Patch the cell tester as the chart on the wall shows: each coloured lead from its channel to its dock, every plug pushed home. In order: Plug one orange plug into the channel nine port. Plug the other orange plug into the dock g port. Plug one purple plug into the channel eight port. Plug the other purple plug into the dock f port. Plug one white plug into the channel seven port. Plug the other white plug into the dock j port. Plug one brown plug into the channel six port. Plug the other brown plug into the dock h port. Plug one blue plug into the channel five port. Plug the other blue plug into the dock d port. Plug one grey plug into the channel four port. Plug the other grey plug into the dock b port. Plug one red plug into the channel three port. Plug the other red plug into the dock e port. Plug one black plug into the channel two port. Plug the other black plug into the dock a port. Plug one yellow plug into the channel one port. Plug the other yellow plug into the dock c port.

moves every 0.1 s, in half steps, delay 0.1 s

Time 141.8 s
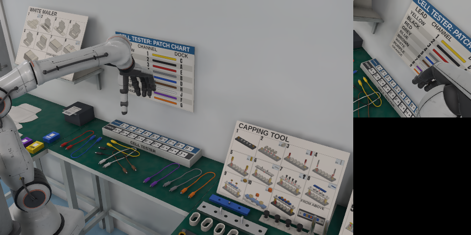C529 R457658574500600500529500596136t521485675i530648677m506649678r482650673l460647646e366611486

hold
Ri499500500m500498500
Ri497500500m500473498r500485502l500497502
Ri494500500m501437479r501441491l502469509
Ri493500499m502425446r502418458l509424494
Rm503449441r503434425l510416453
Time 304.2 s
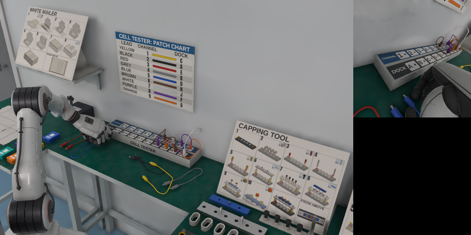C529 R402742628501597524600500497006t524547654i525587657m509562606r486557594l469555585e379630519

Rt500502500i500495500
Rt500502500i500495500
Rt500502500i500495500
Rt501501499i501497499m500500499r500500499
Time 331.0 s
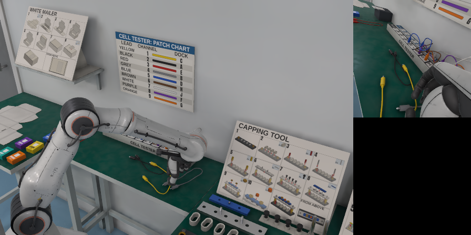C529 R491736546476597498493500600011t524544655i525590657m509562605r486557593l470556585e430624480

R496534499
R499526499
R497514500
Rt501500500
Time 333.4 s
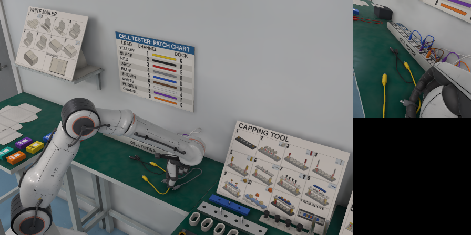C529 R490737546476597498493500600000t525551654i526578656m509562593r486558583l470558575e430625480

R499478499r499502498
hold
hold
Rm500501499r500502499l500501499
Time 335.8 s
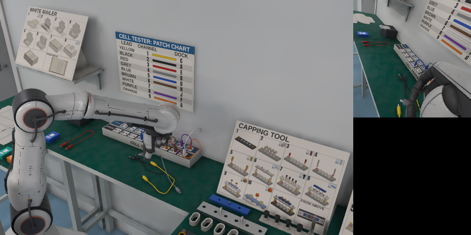C529 R469703545477597498494500600000t525552654i528578657m509564589r486561579l469560572e402612470

Rt501508497i500492496
R500494500t500506497i499494497
Ri500494497
hold
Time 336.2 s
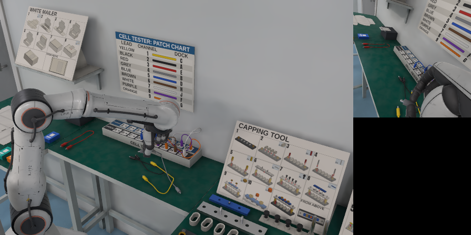C529 R469700545476597498493500600000t525551655i526578657m509564589r486561579l469560572e401612470

hold
hold
hold
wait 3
R504466498504502493500
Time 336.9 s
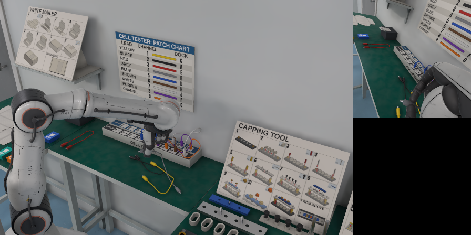C529 R469700545476597498493500600000t525551655i526578657m509564589r486561579l469560572e401612470

R510428495508502483500
R514392494510502474500t501508496i502493496
R517374494512502470500t500507497i501493497
R517366494513502468500t501509496i501492496
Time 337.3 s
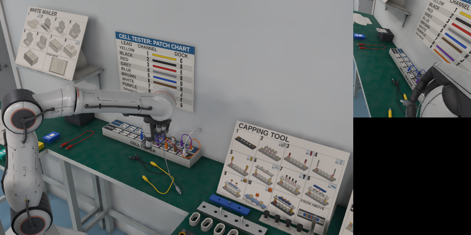C529 R472687544487599504495496600000t525551655i527578657m509564589r486561579l469560572e394611466

R510372498513502471500t501507497i501493497
R479392516512494475500t501509496i502492495
R445420536509486481500t501510496i502490495
R413448553507478487500t501511495i502489494
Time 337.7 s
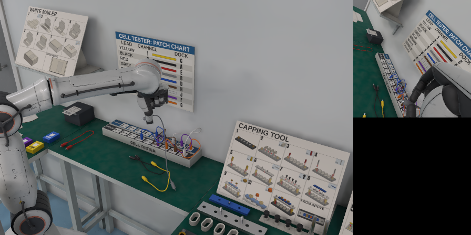C529 R474659546509599514492487599000t525552654i527578657m509564589r486561579l469560572e383610461

R396464559504474493500t501510496i502490495
R392458561507472493500t501511495i502489494
R392448558508470491500t501512494i502488493
R388460557508468494500t501514493i501486492
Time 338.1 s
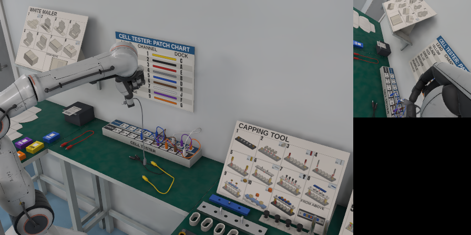C529 R454649558515597520473485595000t525552655i527578657m509564589r486561579l469560572e376611456

R388484560506468500500
R389504564503468500500
R401522569501470496500
R453554571505486486500
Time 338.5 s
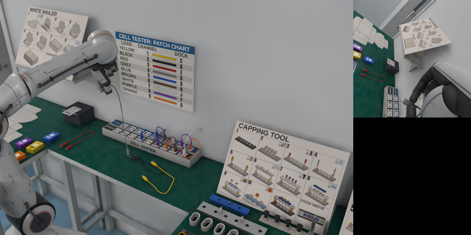C529 R429644572514596526451484586000t525552654i526578657m509564589r486561579l469560572e376611452

R506582573508502477500
R534592567513512471500
R542588561516516468500
R540580551517514467500
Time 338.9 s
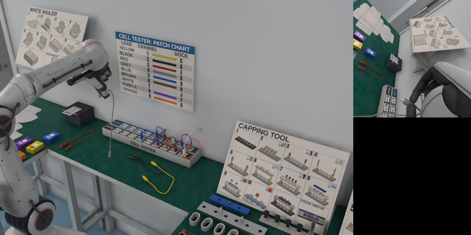C529 R427659588529591529447490584000t525552654i526578657m509564589r486561579l469560572e380611453

R539578549518512465500
R539576547518512465500
R534570543517510467500
R531564537516506468500
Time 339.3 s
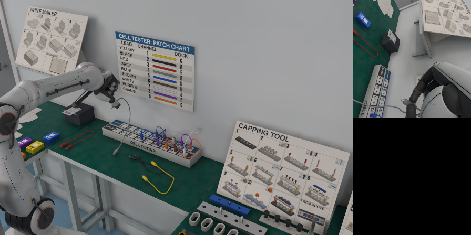C529 R436674599553578534454493589000t525552654i526578657m509564589r486561579l469560572e382611455

R527556533513502471500
R522550529509500473500
R522550529507498471500
R528558537509500473500
